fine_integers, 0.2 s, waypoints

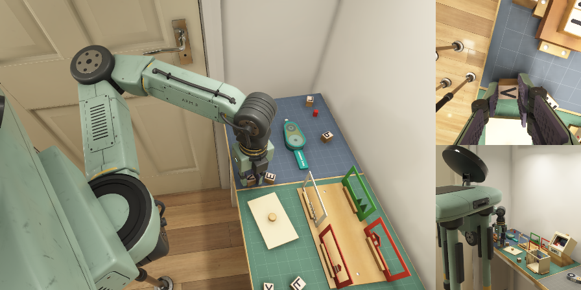R 533 6 30, 0 0 -100, 96 -28 0, 25. Camera 281 -219 635, 34 49 -80, 77 -64 -6
53259,571,2994,-25154,-18809,10,2508

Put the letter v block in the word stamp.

53430,720,5894,-25149,-18824,4,1630
